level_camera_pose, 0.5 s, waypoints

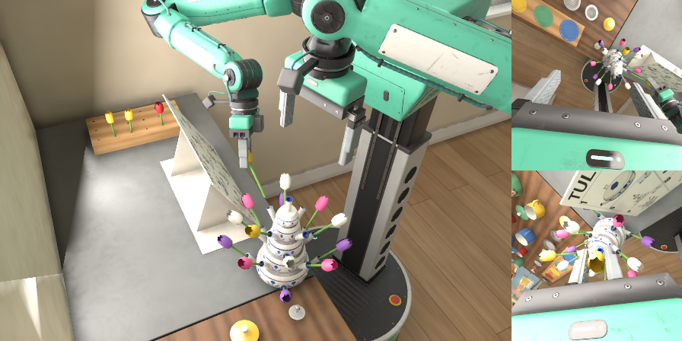R -10 760 838, 4 91 -41, 20 39 90, 24. L 100 443 545, -1 100 0, -69 -1 73, 110. Base. Camera 1862, 1 69 73, 100 -2 0
R498690459504591459520539590024 L525611386499600500431499573110 B500500500

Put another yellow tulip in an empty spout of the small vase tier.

R499691459504591459520539590022
